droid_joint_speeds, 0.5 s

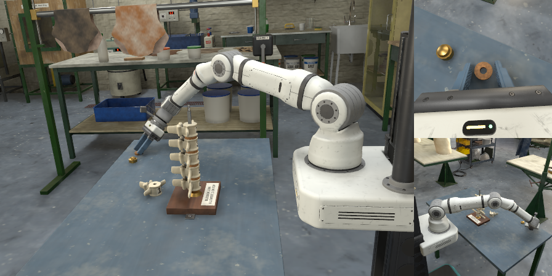R joints 36 73 53 56 53 75, 769 -332 18, 58 40 -71, 56 -83 -1, 42. Torso joints 525. Base. Camera 245 1035 557, 16 -93 -33, -99 -15 -6

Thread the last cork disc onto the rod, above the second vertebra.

[0.00, 0.01, -0.01, 0.00, 0.00, 0.00, 1.00, 0.000, 0.000, 0.000, 0.000]
